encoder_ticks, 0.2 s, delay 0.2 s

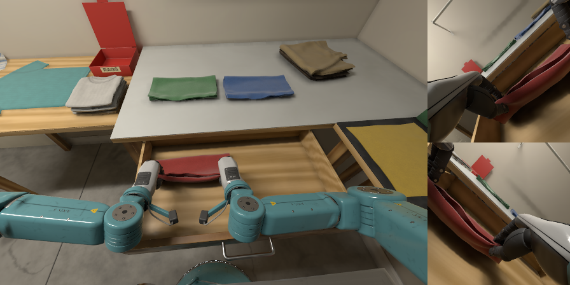R joints 46 28 -86 126 -23 -96 84, 429 -62 791, 39 0 -92, 92 0 39, 2, tips 16 35 125, 22 51 126, 5 52 125. L joints 68 43 -109 133 -16 -92 104, 435 142 792, 40 0 -92, -92 0 -40, 2, tips 16 -35 125, 22 -53 126, 1 -52 126. Torso joints 241. Base. Head -5 52. Camera 170 -7 1288, 61 -5 -79, -9 -100 0
2571,2367,1068,3481,1785,958,3000,2,16,35,125,22,51,126,5,52,125,2821,2539,811,3558,1870,1002,3228,2,16,-35,125,22,-53,126,1,-52,126,241,0,0,2048,1990,2640

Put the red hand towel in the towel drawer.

2561,2368,1067,3470,1833,964,3008,0,20,74,106,18,27,113,4,40,119,2807,2539,819,3548,1921,1026,3227,0,20,-74,106,19,-27,113,5,-38,118,241,0,0,2048,1990,2640
